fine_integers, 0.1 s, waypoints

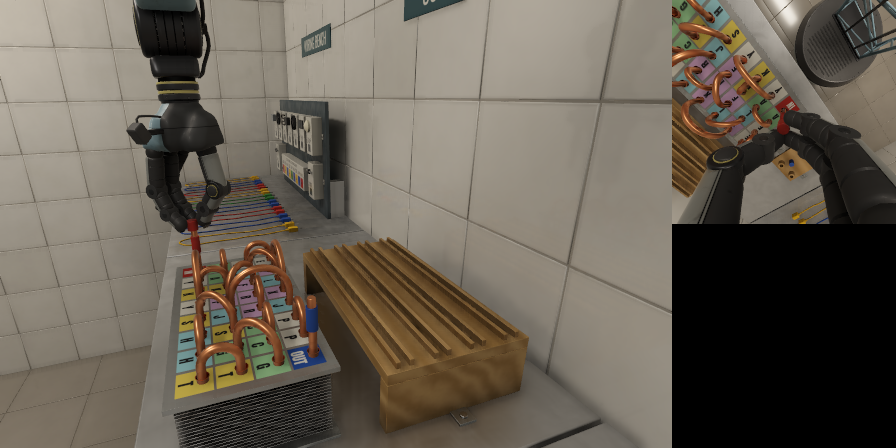R 491 18 198, 1 -2 -100, -76 65 -2, 0, tips 0 -12 176, 30 8 178, 0 8 178, -30 105 171. Camera 512 -628 382, 31 89 -32, 94 -33 -2
49111,1800,19794,13156,-28521,337,0,0,-1156,17570,3034,799,17784,0,815,17822,-3034,10549,17107

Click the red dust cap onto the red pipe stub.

49119,1804,19067,13097,-28530,261,0,0,-696,17344,3034,495,17641,0,376,17664,-3034,10564,17050
